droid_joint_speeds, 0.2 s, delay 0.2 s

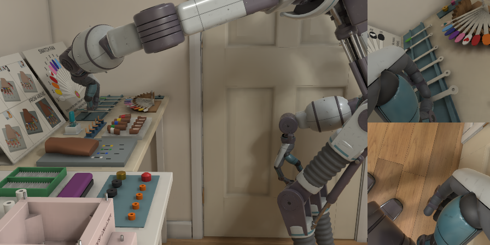R joints -9 13 -16 109 3 -75 8, 166 -155 446, -62 -13 -77, 75 17 -63, 37, tips 21 29 153, 30 87 155, 6 87 154. L joints 86 60 -74 74 111 -50 -57, 786 432 813, 3 -2 -100, -58 82 -3, 0, tips 24 -46 133, 27 -70 136, 9 -54 86. Torso joints 461. Base. Camera -383 1488 1204, 55 -79 -28, -82 -57 -2

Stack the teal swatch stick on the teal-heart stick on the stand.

[0.00, 0.00, 0.00, 0.00, 0.00, 0.00, 0.00, 0.69, 0.000, 0.000, 0.000, 0.000, 0.000, 0.000, 0.000, 0.000, 0.000, 0.26, 0.01, -0.16, 0.33, -0.06, -0.08, 0.17, 1.00, 0.000, 0.000, 0.000, 0.000, 0.000, 0.000, 0.000, 0.000, 0.000, 0.000, 0.000, 0.000, 0.00]
